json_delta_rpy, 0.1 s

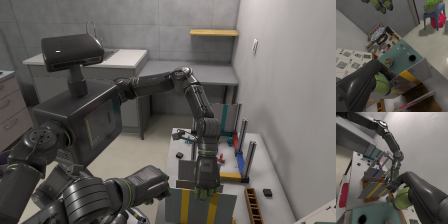R 434 -227 337, 12 32 -94, 33 88 34, 17, tips 15 31 124, 24 63 125, 6 63 125, -10 40 66, -21 40 59. L 523 -76 203, 1 1 -100, -25 97 1, 0, tips 15 -39 124, 25 -51 126, 7 -52 125, -10 -40 60, -21 -40 55. Base. Camera 605 -554 793, -33 80 -50, 93 37 0

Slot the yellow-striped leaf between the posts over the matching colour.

{"left": {"position": {"x": 1.1, "y": 2.5, "z": 21.7}, "rotation": {"roll": -1.9, "pitch": -0.3, "yaw": -0.2}, "ring": {"ring_x": 0.1, "ring_y": -0.5, "ring_z": -1.2}, "little": {"little_x": -0.1, "little_y": -0.7, "little_z": -1.0}}}
